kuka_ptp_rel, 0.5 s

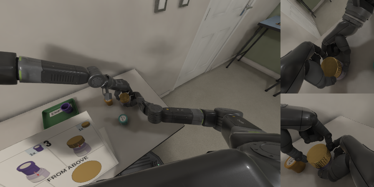R joints 37 39 -76 116 -17 -50 141, 441 -11 27, 32 79 -53, 93 -38 0, 33, tips 15 12 124, 16 77 125, 6 45 63, -10 42 56, -22 42 51. L joints 107 22 -129 101 104 -19 -7, 444 -2 65, 0 0 -100, -28 96 0, 34, tips 14 -12 124, 14 -77 125, 6 -45 62, -10 -42 56, -22 -42 51. Torso joints 286. Base. Camera 88 -16 567, 58 -13 -81, -21 -98 1

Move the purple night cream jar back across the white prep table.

R: PTP_REL {A1 0.04, A2 0.00, A3 0.01, A4 0.03, A5 0.06, A6 -0.04, A7 -0.04}
R: GRIP(18.0)
L: PTP_REL {A1 -15.30, A2 3.92, A3 21.47, A4 -8.91, A5 8.56, A6 -22.98, A7 -33.68}
L: GRIP(19.5)
